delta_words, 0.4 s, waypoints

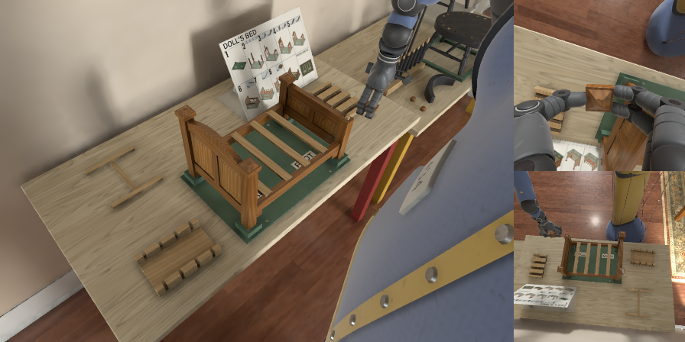R 386 755 904, -2 100 -1, -56 -2 -83, 36, tips 0 -30 158, 15 29 160, -15 29 159. Base. Camera 1694, 2 77 64, 100 -2 0

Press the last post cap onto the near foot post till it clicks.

R left 50 up 50 near 40 cw 5 close 15t500513495i500488495m500489496 B500500500
